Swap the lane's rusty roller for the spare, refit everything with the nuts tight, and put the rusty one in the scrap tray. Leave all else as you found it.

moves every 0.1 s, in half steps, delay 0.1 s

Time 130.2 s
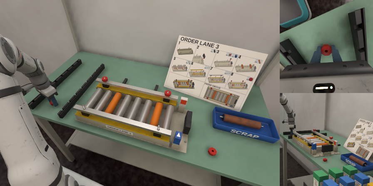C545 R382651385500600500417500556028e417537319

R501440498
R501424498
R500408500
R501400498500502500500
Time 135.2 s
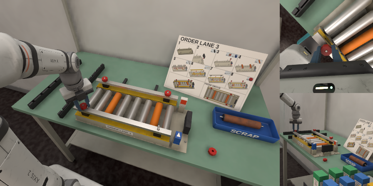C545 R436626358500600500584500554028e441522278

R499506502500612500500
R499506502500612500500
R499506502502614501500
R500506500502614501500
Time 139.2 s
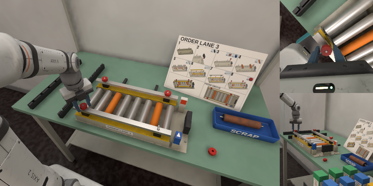C545 R436626358500600500561500579038e441522277

R500500500500386500500
R500500500500386500500
R500498500500386500500
R500498500500386500500
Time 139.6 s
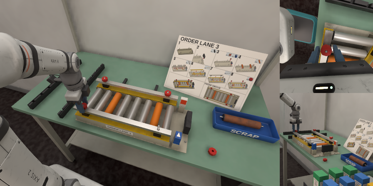C545 R436626358500600500493500600038e441522277

R500498500500386500500
R500500500500394500500
R500500500500426500500
R500500500500460500461
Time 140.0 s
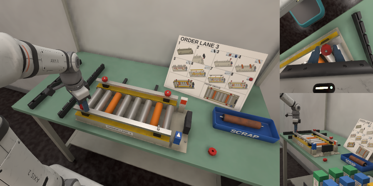C545 R436626358500600500423500563038e441522277

R500500500500484500500
hold
hold
R500500500500500500500
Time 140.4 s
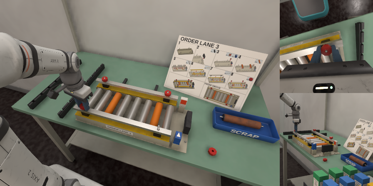C545 R436626358500600500412500548029e441522277

hold
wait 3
R500500500500546500500
R500500500500592500500
R500500500500612500500
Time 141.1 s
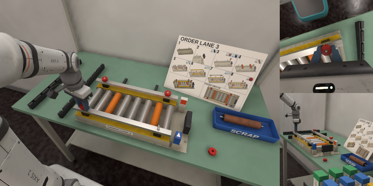C545 R436626358500600500425500566028e441522277

R500500500500614500500
R500500500500614500500
R500500500500614500500
R500500500500614500500
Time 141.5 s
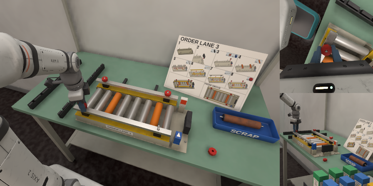C545 R436626358500600500498500600028e441522277

R500500500500614500500
R500500500500614500500
R500500500500614500500
R500500500500614500500
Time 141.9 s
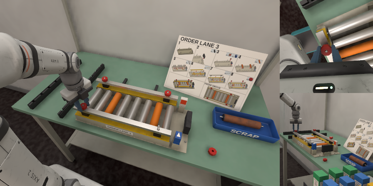C545 R436626358500600500565500576028e441522277

R500500500500614500500
R500500500500614500500
R500500500500614500500
R500500500500614500500
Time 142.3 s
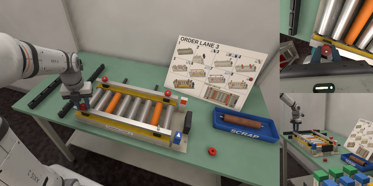C545 R436626358500600500600500502028e441522277

R500500500500614500500
R500500500500614500500
R500500500500614500500
R500500500500614500500
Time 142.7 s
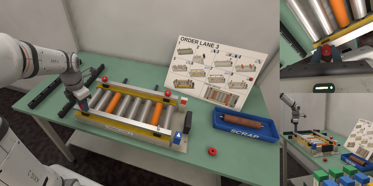C545 R436626358500600500569500427028e441522277

R500500500500614500500
R500500500500614500500
R500500500500614500500
R500500500500614500500
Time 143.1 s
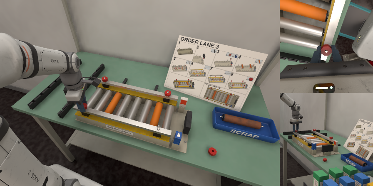C545 R436626358500600500482500402028e441522277

R500500500500614500500
R500500500500614500500
R500500500500608500500
R500500500500576500500
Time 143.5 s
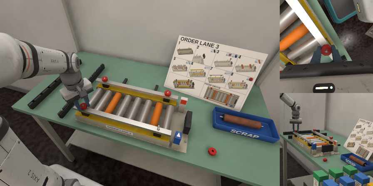C545 R436626358500600500421500439028e441522277

R500500500500538500510
R500500500500514500500
hold
hold
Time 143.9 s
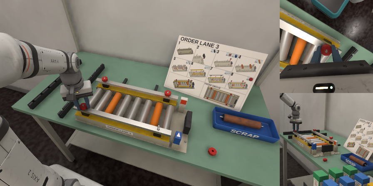C545 R436626358500600500404500472036e441522278

R500500500500492500500
R500500500500454500500
R500500500500412500500
R500500500500390500500
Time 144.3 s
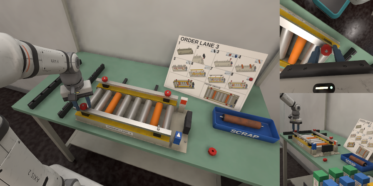C545 R436626358500600500409500459038e441522278

R500498500500386500500
R500498500500386500500
R500500500500386500500
R500500500500386500500
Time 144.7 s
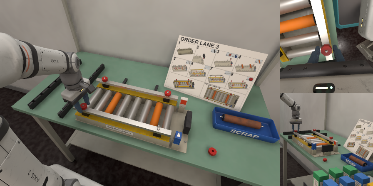C545 R436626358500600500478500403038e441522277

R500500500500388500500
R500500500500388500500
R500500500498386499500
R500500500498386499500
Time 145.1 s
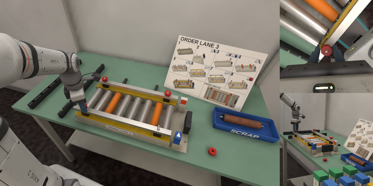C545 R436626358500600500557500418038e441522277

R500500500500386500500
R501500498500386500500
R500498500500386500500
R500498500500386500500
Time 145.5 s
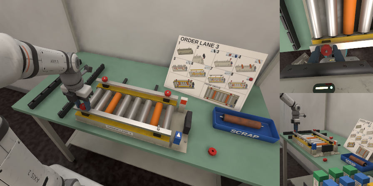C545 R436626358500600500599500487038e441522277

R500500500500386500500
R500500500498388499500
R500500500498388499500
R500500500500386500500
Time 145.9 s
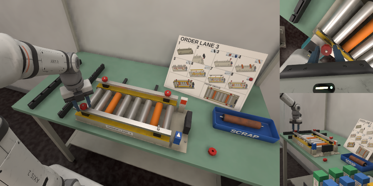C545 R436626358500600500577500564038e441522278

R501500498500386500500
R500500500500386500500
R500500500500386500500
R500500500500386500500
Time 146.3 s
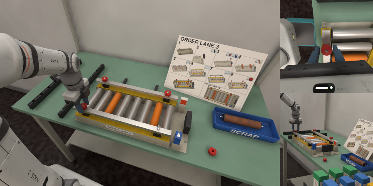C545 R436626358500600500503500600038e441522277

R500498500500386500500
R500498500500386500500
R500500500500394500500
R500500500500426500500
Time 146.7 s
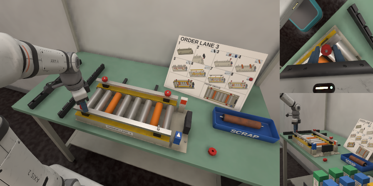C545 R436626358500600500436500577038e441522277

R500500500500460500461
R500500500500484500500
hold
hold
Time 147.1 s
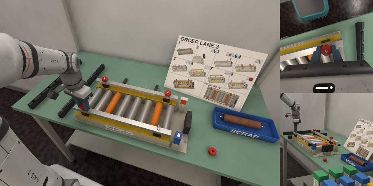C545 R436626358500600500412500548029e441522277

hold
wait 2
R500500500500546500500
R500500500500592500500
R500500500500612500500
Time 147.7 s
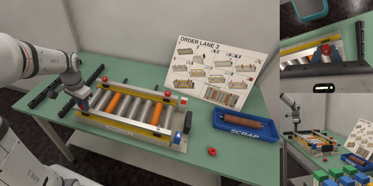C545 R436626358500600500425500566028e441522277

R500500500500614500500
R500500500500614500500
R500500500500614500500
R500500500500614500500
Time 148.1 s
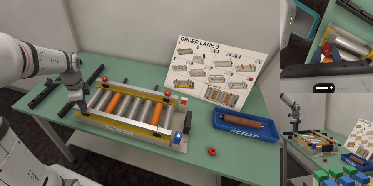C545 R436626358500600500498500600028e441522278

R500500500500614500500
R500500500500614500500
R500500500500614500500
R500500500501614498500
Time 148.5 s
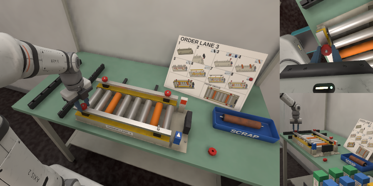C545 R436626358500600500565500576028e441522278

R500500500501614498500
R500500500500614500500
R500500500500614500500
R500500500501614498500
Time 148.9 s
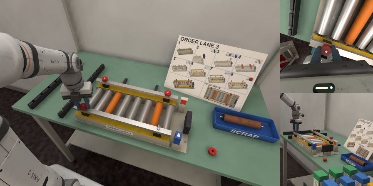C545 R436626358500600500600500492028e441522278

R500500500500614500500
R500500500500614500500
R500500500500614500500
R500500500500614500500
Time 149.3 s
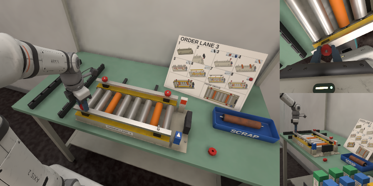C545 R436626358500600500561500421028e441522278

R500500500500614500500
R500500500500614500500
R500500500500614500500
R500500500500614500500
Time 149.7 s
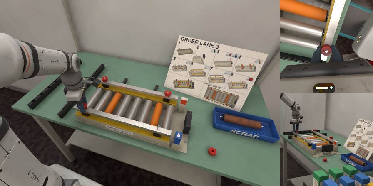C545 R436627358500600500482500402028e441522278

R500500500500614500500
R500500500500614500500
R500500500500608500500
R500500500500576500500
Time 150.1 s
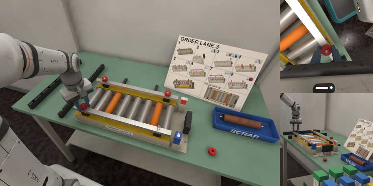C545 R436627358500600500415500447028e441522278

R500500500500538500510
R500500500500514500500
hold
hold
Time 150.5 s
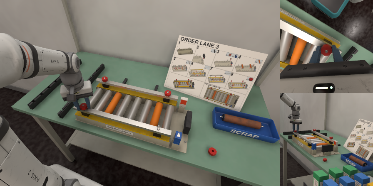C545 R436627358500600500404500471036e441522278

R500500500500492500500
R500500500500454500500
R500500500500412500500
R500500500500390500500
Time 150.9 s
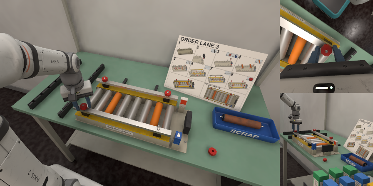C545 R436627358500600500413500451038e441522278

R500500500500386500500
R500498500500386500500
R500498500500386500500
R500500500500386500500
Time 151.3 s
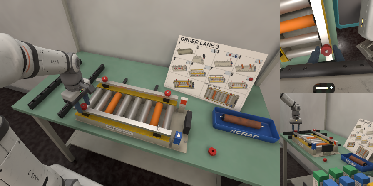C545 R436627358500600500467500405038e441522278

R500500500500388500500
R500500500500388500500
R500500500500386500500
R500500500498386499500
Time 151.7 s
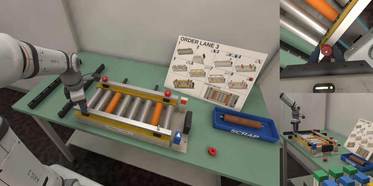C545 R436627358500600500557501418038e441522277

R500500500498386499500
R500500500500386500500
R500500500500386500500
R500498500500386500500
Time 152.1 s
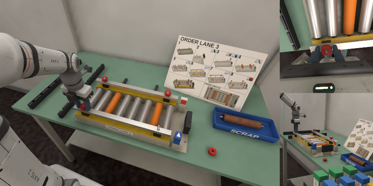C545 R436627358500600500597500477038e441522278

R500498500500386500500
R501500498500388500500
R500500500500388500500
R500500500500386500500
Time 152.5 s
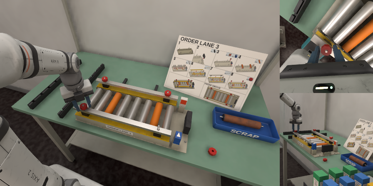C545 R436627358500600500583500556038e441522277

R500500500500386500500
R500500500500386500500
R500500500500386500500
R500500500500386500500
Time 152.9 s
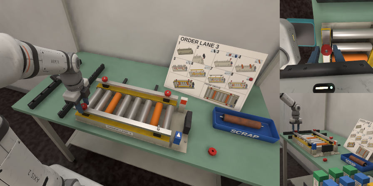C545 R436627358500600500514500599038e441522278

R500500500500386500500
R500500500501386498500
R500500500501394498500
R500498500500426500500
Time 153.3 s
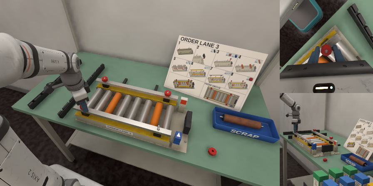C545 R436627358500600500436500577038e441522278

R500498500500460500461
R500500500500484500500
hold
hold
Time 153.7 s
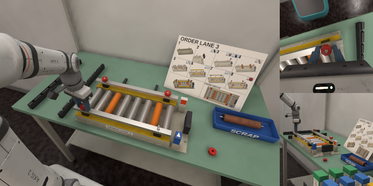C545 R436627358500600500412500548036e441522277

hold
hold
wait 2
R500500500500546500500
R500500500500592500500
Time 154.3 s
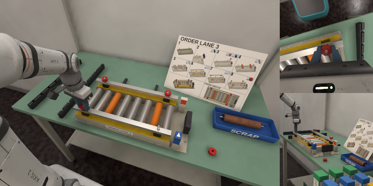C545 R436627358500600500412500548028e441522278

R500500500500612500500
R500500500500614500500
R500500500500614500500
R500500500500614500500
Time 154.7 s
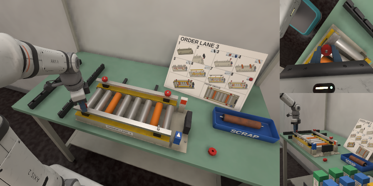C545 R436627358500600500478500597028e441522278

R500500500500614500500
R500500500500614500500
R500500500500614500500
R500500500501614498500
